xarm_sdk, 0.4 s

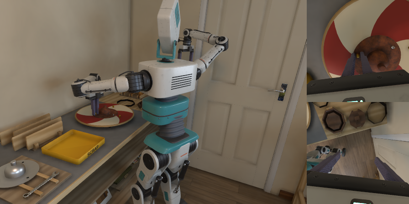R 316 -478 359, 0 0 -100, 0 -100 0, 128. L 522 219 45, 0 0 -100, 28 -96 0, 20. Base. Camera -810 904 684, 68 -64 -35, -67 -74 5
right.set_servo_cartesian([315.9, -478.2, 359.1, -180.0, 0.0, -0.1])
right.set_gripper_position(850)
left.set_servo_cartesian([522.4, 219.2, 44.9, -179.9, -0.1, 16.0])
left.set_gripper_position(132)
base.move(0.0, 0.0, 0.0)

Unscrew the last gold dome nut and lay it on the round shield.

left.set_servo_cartesian([522.6, 219.3, 45.1, -179.8, -0.1, -37.8])
